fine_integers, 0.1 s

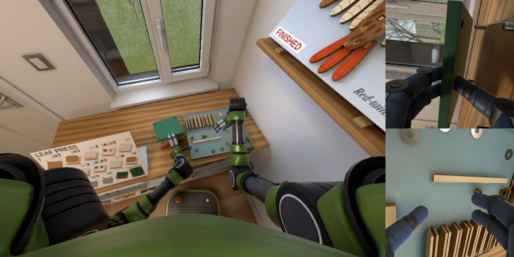R 534 -177 882, -12 42 -90, -39 81 43, 53, tips 0 -36 146, 12 35 147, -12 35 147. L 467 135 906, 92 40 3, 3 1 -100, 5, tips 0 11 144, 12 -11 147, -12 -11 147. Base. Head 1 59. Camera 101 1 1598, 52 0 -85, 1 -100 0
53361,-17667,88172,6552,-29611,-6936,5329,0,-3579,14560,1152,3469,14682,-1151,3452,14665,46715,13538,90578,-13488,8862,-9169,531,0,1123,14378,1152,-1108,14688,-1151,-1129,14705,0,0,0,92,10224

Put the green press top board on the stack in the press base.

53348,-17655,88186,6554,-29611,-6947,5333,0,-3530,14563,1151,3518,14687,-1151,3482,14670,46659,13538,89480,-13393,8748,-9254,0,0,-1191,13267,1152,1437,13240,-1151,1430,13346,1,3,-3,101,10222
